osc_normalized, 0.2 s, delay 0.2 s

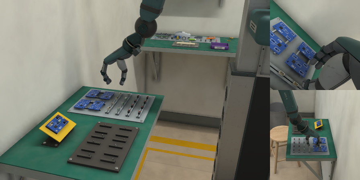R 44 -551 61, -3 0 -100, -2 -100 0, 36, tips 15 21 124, 21 72 125, 4 72 125. Base. Camera 887 -248 427, -88 -23 -41, -26 97 0

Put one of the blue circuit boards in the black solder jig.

[0.007, -0.017, -0.079, 0.000, 0.000, 0.000, 0.25, 0.000, 0.000, 0.000, 0.000, 0.000, 0.000, 0.000, 0.000, 0.000, 0.000, 0.000, 0.000]
